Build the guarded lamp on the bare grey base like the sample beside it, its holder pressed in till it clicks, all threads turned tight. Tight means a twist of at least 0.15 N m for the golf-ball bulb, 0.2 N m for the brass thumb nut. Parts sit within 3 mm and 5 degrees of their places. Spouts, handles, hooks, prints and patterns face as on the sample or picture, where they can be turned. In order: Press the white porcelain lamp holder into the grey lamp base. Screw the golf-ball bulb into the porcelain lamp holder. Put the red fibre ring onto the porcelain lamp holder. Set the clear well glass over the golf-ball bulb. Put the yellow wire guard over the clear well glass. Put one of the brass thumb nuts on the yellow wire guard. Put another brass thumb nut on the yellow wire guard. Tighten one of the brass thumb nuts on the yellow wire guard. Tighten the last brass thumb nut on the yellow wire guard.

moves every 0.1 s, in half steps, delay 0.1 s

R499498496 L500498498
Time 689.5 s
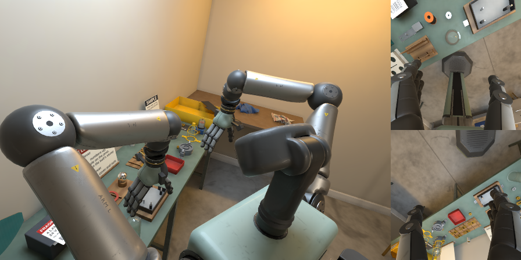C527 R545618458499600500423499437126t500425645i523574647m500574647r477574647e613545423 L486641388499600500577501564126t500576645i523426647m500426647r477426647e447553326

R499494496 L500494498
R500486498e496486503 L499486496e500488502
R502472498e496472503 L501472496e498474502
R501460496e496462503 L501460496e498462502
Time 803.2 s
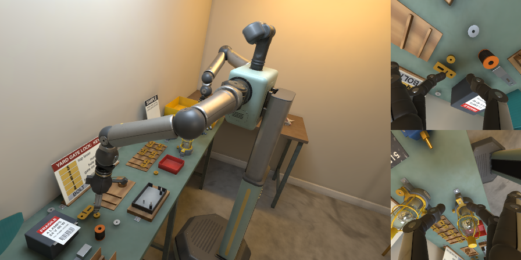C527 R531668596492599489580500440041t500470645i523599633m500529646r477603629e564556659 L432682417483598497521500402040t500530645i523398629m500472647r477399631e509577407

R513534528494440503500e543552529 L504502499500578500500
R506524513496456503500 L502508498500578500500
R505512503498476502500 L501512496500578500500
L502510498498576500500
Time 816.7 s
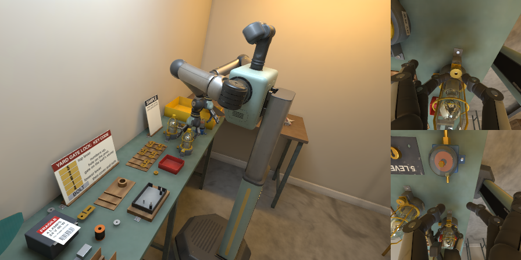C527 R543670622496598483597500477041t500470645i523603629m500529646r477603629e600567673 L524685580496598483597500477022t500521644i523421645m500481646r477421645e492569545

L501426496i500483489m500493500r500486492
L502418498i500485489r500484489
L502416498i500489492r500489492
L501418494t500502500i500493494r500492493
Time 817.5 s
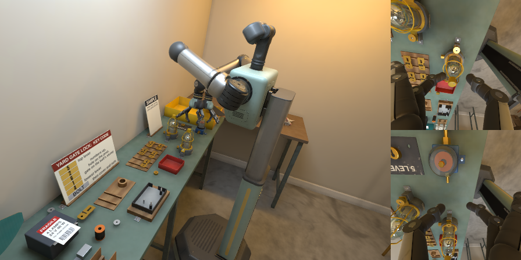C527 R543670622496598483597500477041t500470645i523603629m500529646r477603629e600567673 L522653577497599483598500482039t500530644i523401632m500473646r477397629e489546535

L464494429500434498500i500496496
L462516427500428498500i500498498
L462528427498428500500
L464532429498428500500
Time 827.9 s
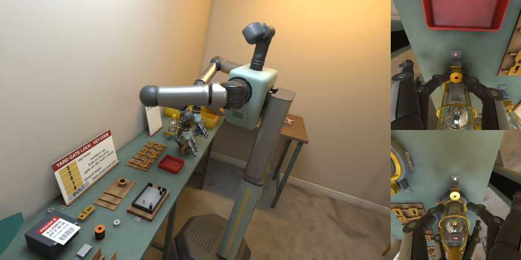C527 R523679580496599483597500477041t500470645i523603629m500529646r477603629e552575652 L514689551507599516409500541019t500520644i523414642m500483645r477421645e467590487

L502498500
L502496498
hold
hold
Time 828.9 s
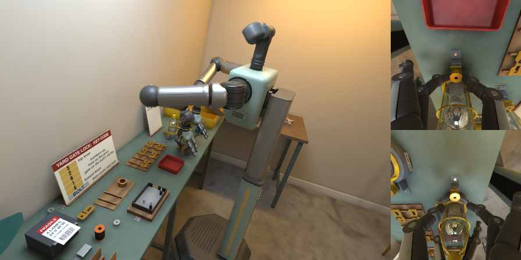C527 R523681580496599483597500477041t500470645i523603629m500529646r477603629e552576652 L514689551507599516409500542019t500519644i523414642m500483645r477421645e467590487

R502532500500498500500
R502532500
R502524498
R502514498
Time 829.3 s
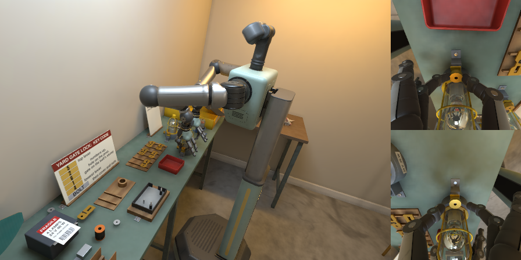C527 R523688580496599483598500478041t500470645i523603629m500529646r477603629e552581652 L514689551507599516409500542019t500519644i523414642m500483645r477421645e467590487

hold
hold
hold
Rt500503500m500497500 Lt500493498m500510497
Rt500505500m500495500 Lt500499500m500501500
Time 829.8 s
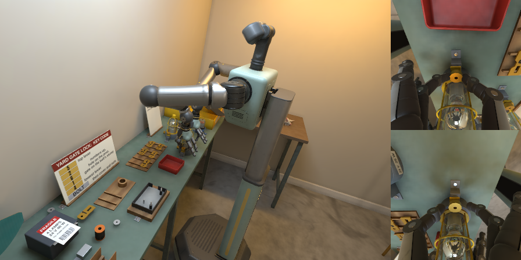C527 R523689580496599483598500478041t500470645i523603629m500529646r477603629e552582651 L514689551507599516409500542019t500519644i523414642m500483645r477421645e467590487

Lt500501500m500499500
Rt500501500m500499500
Rt500504499i500498502m500494498r500498501 Lt500501500m500500499
Rt500501500i500500501m500499500r500500499 Lt500501500m500499500
Rt500502500m500497500r500500499 Lm500499500
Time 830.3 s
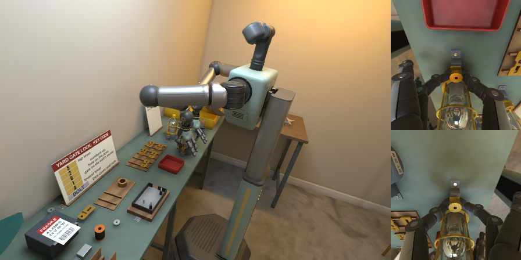C527 R523689580496599483598500478033t500474645i523603629m500524646r477602630e552582651 L514689551507599516409500542023t500521644i523414642m500481646r477421645e467590487

Rt500507499i500497503m500491498r500498502 Lt500501499
R503500506t500500501i500499500m500500501r500501500 L505500505
R507498517i500501499r500500501 L509500517
R496498525500502500500m500505502r500501499 L500498526500502500500
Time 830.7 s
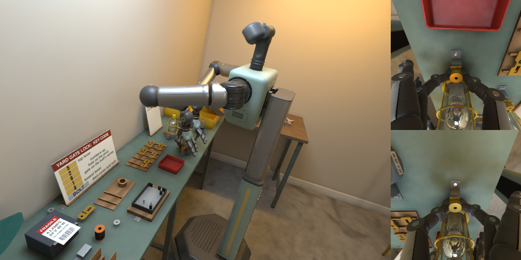C527 R523690581496599483598500478023t500478644i523600631m500518645r477601630e552582652 L514690552507599516409500542024t500522644i523414642m500480646r477421645e467590487

R476500526t500499500 L483498531t500501501i500493495m500498501r500489494
R473500509m500501500 L476498514i500488491r500486492
R488498480 L485498482t500501501m500499500r500486492
R495498460r500502498 L488498462r500490493
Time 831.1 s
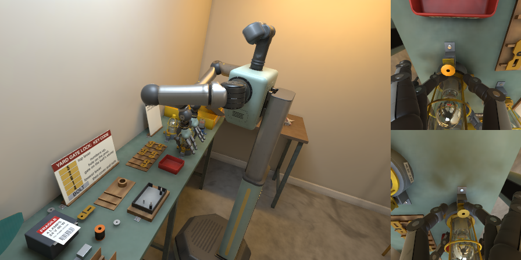C527 R519690586496599483597500477031t500476645i523603629m500524647r477599632e554582653 L512689557507599515409500542028t500523644i523409638m500477647r477414641e467590490

R486496450m500497499e469504473 L476500455
R500498453m500493498e476504478 L490500455m500507498r500497497
R541498465m500491498r500502498e497508496 L534500458m500511498r500499499
R559500490e514504514 L555500479i500499500m500508498r500500499
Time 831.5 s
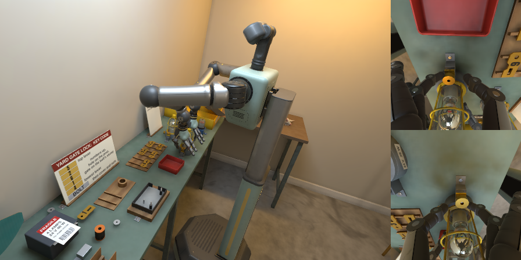C527 R519689578496599483597500477033t500476645i523603629m500527647r477598634e549582648 L510689549507599516409500542033t500524644i523402633m500473647r477407637e467589482

R536498522m500499500 L539498514t500501500i500497498m500502500r500498499
R517498540m500501501 L526498536m500499500r500489491
R524502545 L533498541t500497500m500498501r500490492
R509502539500500500500t500507498 L516498538t500493499r500491492
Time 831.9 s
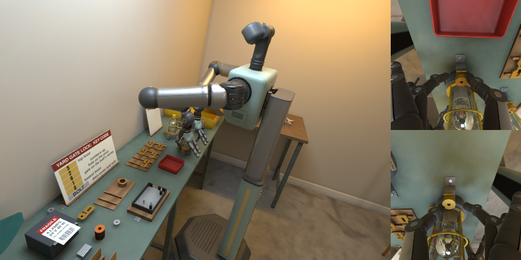C527 R525689579495598483597501478035t500469646i523603629m500522646r477596635e552582652 L516690549506599516409499541034t500530646i523399631m500479646r477408638e467591487

R464500528t500509498 L470498537t500491499r500496497e497488509
R442498506t500506499 L446498519i500500499r500496497e493480485
R466498477t500502500 L463500484t500498500i500499499
R488498462t500499501 L480500463t500501500i500498498r500497497
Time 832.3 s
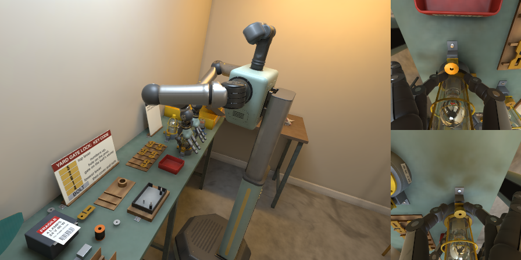C527 R521690585495598483597501477029t500476644i523603629m500523647r477596635e554581653 L513689557507599515409500542029t500524645i523399631m500477646r477401633e467590491

R484496454m500498499r500504497 L477500457t500501500r500497497
R501498459t500499500m500493498 L493500459m500508498r500497497
R543500468m500490498r500504496 L536500460m500511498r500497498
R559500490m500494499r500504496 L557500478
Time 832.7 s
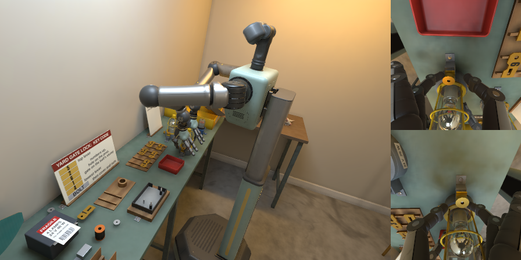C527 R519689578496598483597501478034t500475645i523603629m500527647r477598634e549583649 L510689549507599516409500542034t500524645i523400632m500472647r477401632e467589482

R534498521m500499500r500504496 L539498514i500496497m500501500r500497497
R517498540r500504496e526488524 L524498535500500500500
R524500547t500504499e531486527 L533498541i500498498
R509500539t500507499 L517500540t500493498
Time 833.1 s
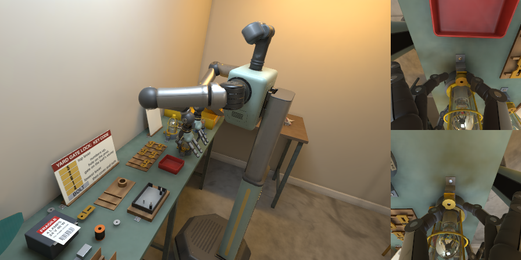C527 R525689579495598483597501478035t500469646i523603629m500522646r477598633e553583652 L516690549506599516409499541034t500530646i523398630m500478646r477398630e467592487

R462500527t500509498 L470500537t500491498
R442498506t500506499 L446496519e496482487
R466498477t500502500 L463498484t500499500e495484472
R488500462t500499500r500504496 L480500463
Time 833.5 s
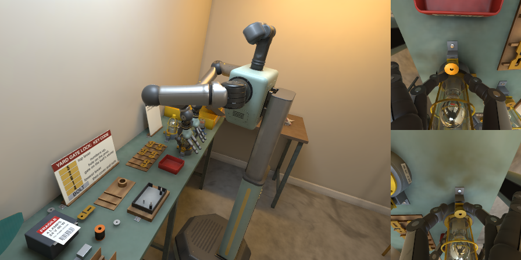C527 R520690585495598483597501477028t500476645i523603629m500522646r477597634e554581653 L513689557507599515409500542029t500524644i523398629m500478646r477398629e467590490

R484498454 L477502457
R501498457 L491500459
R543498466m500491499 L536500458m500511498
R560500492r500504497 L557500478
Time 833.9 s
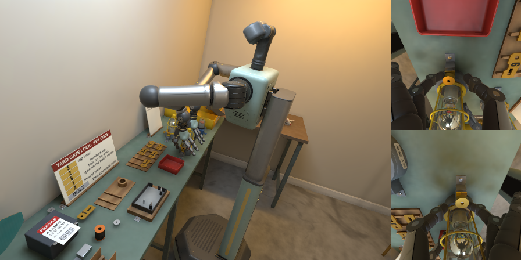C527 R519690577496598483597501478033t500476645i523603629m500527647r477597634e549583648 L510690550507598516409500542034t500524645i523398629m500472647r477398629e467589482

R536500522m500499500 L541498513m500502500
R516500538t500501500 L524498536m500499500
R524500545r500504496e528488524 L532498543
R509500539t500507499 L517498540t500493499
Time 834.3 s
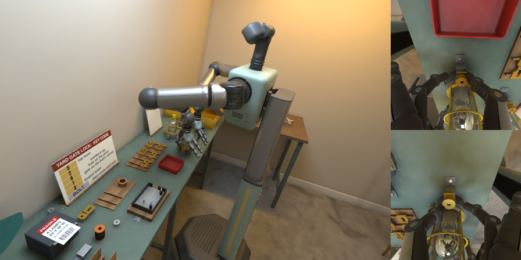C527 R525690579495598483597501478035t500470646i523603629m500522647r477599632e553583652 L516690549506598516409499541034t500530646i523398629m500478646r477398629e467592486

R464500530t500509499r500504497 L470498537t500491498e498486512
R442498508r500503498 L446498519t500494499
R466498477t500502500r500504496 L463498486t500499500
R488500462t500499500r500501499 L480500463
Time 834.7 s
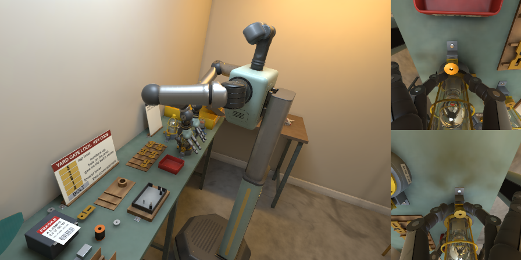C527 R520690585495598483597501477029t500476645i523603629m500522647r477601630e554581653 L513690557507599515409500542029t500524645i523398629m500477646r477398629e467590491

R484498454r500502498 L477500457
R501498457t500499500m500493499 L493500459m500508499
R543498466m500491498 L536500460m500511498
R560500492 L557500478
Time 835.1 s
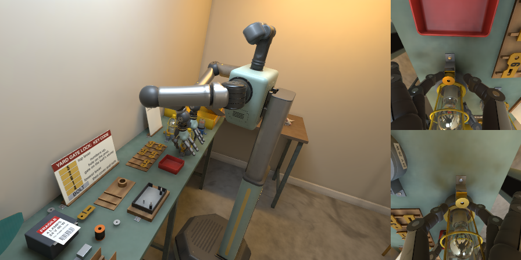C527 R519690577496598483597501478033t500476645i523603629m500527647r477601631e549583648 L510690549507598516409500542034t500524645i523398629m500472647r477398629e467590482

R536500522m500499500 L541498513m500502500
R517500540e526490524 L524498535m500499500
R524500545e529486526 L533498541
R509500539t500507498m500501500 L517498540t500493498m500499500
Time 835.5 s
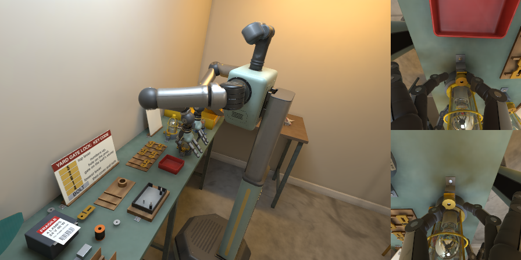C527 R525690579495598483597501478035t500470646i523603629m500522646r477601631e553583652 L516690549506598516409499541034t500530646i523398629m500478646r477398629e467592486

R464500528t500509498 L470498539t500491498e500490512
R442498508 L446498519e496482487
R466498477t500501500 L463500484t500498500e495488468
R488500462 L480502463t500500501
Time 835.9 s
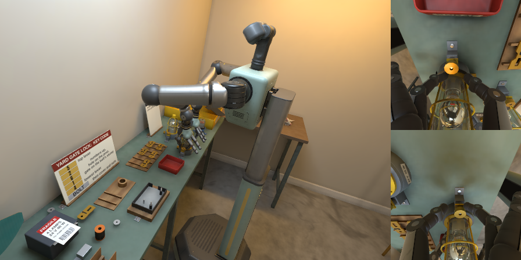C527 R520690585495598483597501477029t500476645i523603629m500523646r477601630e554581653 L513690557507599515409500542029t500524644i523398629m500477646r477398629e467590490

R484498454m500498500 L475500458
R501498459m500493499 L493500459t500501500m500508499
R543498468m500490499 L538500459m500511498
R559500490m500494499 L557500478
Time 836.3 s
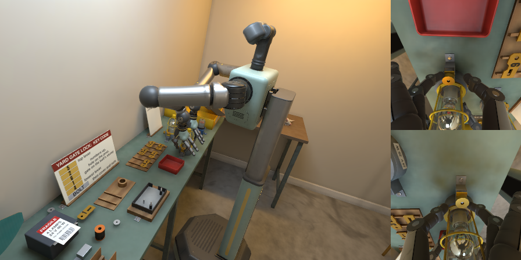C527 R519690578496599483597501478033t500476645i523603629m500527647r477601630e549583648 L510690549507598516409500542034t500524645i523398629m500472647r477398629e467590482

R536498520m500499500 L539498514m500501500
R519498539 L524498536
R524502547 L533498541
R518502536t500507498m500501500 L526498534t500493499e503500540
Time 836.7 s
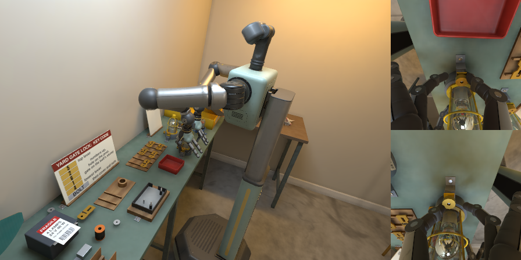C527 R525690579495598483597501478035t500469646i523603629m500522647r477601630e553583652 L516690549506598516409499541035t500530646i523398629m500478647r477398629e467592486

R493500519t500509498 L496498523t500490499
R475496506t500509498 L476496512t500491499
R479498497t500503500 Lt500498500
Rt500499500
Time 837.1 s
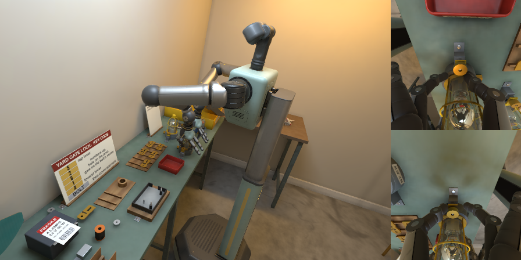C527 R525690585495598483597501477029t500476644i523603629m500523647r477601630e556582655 L517690555507599516409500542028t500524645i523398629m500478647r477398629e468591491

L500500498t500502500
hold
hold
hold
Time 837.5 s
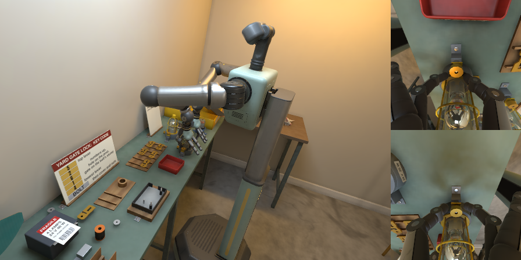C527 R523690584496598483597501477029t500476645i523603629m500523647r477601630e555583654 L515690555507598516409500542029t500524645i523398629m500478647r477398629e467591491

R504498499e498494498 L504500499
hold
hold
hold
